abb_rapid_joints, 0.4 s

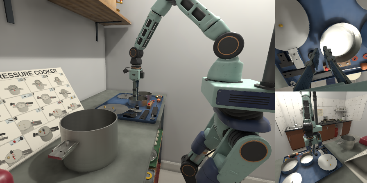R joints 18 40 -1 108 2 32 -20, 477 -149 870, 0 0 -100, 0 -100 0, 16. Torso joints 402. Base. Camera 235 719 1124, 25 -94 -23, -97 -26 2
MoveAbsJ [17.9,40.1,-1.0,108.1,1.6,31.8,-20.0], vmax, fine, tool0;
g_MoveTo 15.8;
Set_torso [401.9];
Set_base [0.0,0.0,0.0];

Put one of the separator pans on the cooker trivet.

MoveAbsJ [17.8,41.8,-0.9,108.0,1.7,30.1,-20.0], vmax, fine, tool0;
